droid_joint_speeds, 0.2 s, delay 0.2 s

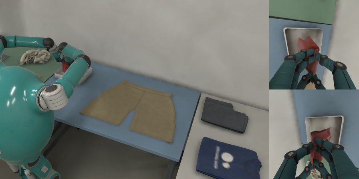R joints 106 11 -88 60 -112 58 70, 611 156 967, 57 19 -80, -79 -15 -60, 0, tips 0 -7 146, 12 8 146, -12 6 148. L joints 74 63 -61 103 -127 71 70, 601 238 965, 60 2 -80, 79 14 59, 0, tips 0 11 144, 12 -7 145, -12 -3 146. Torso joints 478. Base. Camera -746 -1059 2093, 71 36 -60, 51 -85 9

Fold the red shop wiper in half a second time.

[-0.06, -0.03, -0.03, -0.02, -0.05, -0.04, 0.03, 1.00, 0.000, 0.000, 0.000, 0.000, 0.000, 0.000, 0.000, 0.000, 0.000, -0.07, -0.03, -0.02, -0.01, -0.08, -0.05, 0.03, 1.00, 0.000, 0.000, 0.000, 0.000, 0.000, 0.000, 0.000, 0.000, 0.000, 0.000, 0.000, 0.000, 0.00]
